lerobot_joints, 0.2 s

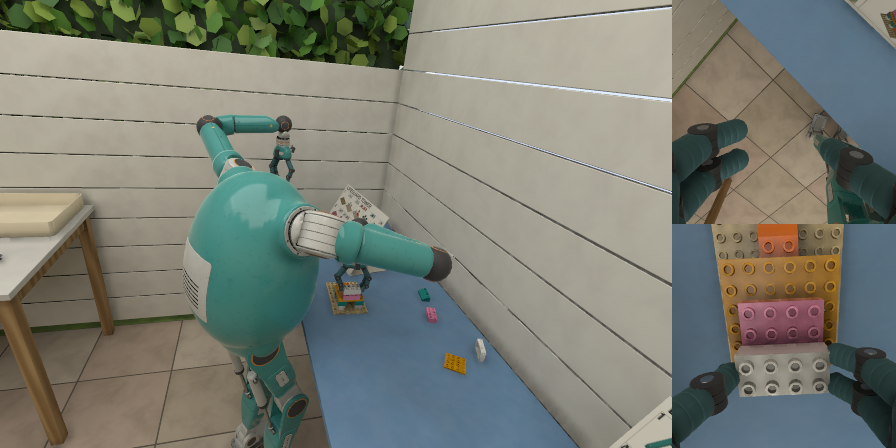R joints 70 47 -75 129 69 -88 124, 297 -99 98, 1 0 -100, 88 -48 1, 57, tips 0 -38 145, 12 37 146, -12 36 146. L joints 80 110 -65 109 -70 92 -53, 341 469 331, -1 0 -100, 30 -95 0, 50, tips 0 34 145, 12 -33 146, -12 -33 146. Torso joints 485. Base. Camera -455 -823 827, 60 68 -42, 77 -63 9
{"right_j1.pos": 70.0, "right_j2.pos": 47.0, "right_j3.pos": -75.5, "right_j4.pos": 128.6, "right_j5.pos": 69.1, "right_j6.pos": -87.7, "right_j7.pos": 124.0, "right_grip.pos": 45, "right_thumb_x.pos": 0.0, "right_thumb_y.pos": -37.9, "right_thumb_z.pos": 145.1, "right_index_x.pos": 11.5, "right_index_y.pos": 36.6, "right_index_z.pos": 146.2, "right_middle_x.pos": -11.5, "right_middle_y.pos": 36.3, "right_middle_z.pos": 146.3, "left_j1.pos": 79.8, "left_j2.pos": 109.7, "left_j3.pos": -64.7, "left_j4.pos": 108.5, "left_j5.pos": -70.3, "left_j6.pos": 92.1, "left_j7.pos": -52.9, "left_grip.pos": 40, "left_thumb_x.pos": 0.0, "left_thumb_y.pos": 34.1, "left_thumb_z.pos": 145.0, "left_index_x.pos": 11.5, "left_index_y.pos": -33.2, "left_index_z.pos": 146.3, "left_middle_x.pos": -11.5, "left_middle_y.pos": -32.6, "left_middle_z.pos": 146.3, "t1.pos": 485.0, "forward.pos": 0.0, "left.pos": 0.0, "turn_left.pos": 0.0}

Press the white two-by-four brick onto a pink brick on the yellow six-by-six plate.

{"right_j1.pos": 69.3, "right_j2.pos": 46.7, "right_j3.pos": -76.0, "right_j4.pos": 128.0, "right_j5.pos": 68.1, "right_j6.pos": -87.3, "right_j7.pos": 123.7, "right_grip.pos": 34, "right_thumb_x.pos": 0.0, "right_thumb_y.pos": -9.0, "right_thumb_z.pos": 137.1, "right_index_x.pos": 11.5, "right_index_y.pos": 13.9, "right_index_z.pos": 141.4, "right_middle_x.pos": -11.5, "right_middle_y.pos": 12.8, "right_middle_z.pos": 140.6, "left_j1.pos": 79.8, "left_j2.pos": 109.7, "left_j3.pos": -64.7, "left_j4.pos": 108.4, "left_j5.pos": -70.4, "left_j6.pos": 92.1, "left_j7.pos": -52.9, "left_grip.pos": 40, "left_thumb_x.pos": 0.0, "left_thumb_y.pos": 34.4, "left_thumb_z.pos": 145.0, "left_index_x.pos": 11.5, "left_index_y.pos": -33.5, "left_index_z.pos": 146.3, "left_middle_x.pos": -11.5, "left_middle_y.pos": -32.9, "left_middle_z.pos": 146.3, "t1.pos": 485.0, "forward.pos": 0.0, "left.pos": 0.0, "turn_left.pos": 0.0}
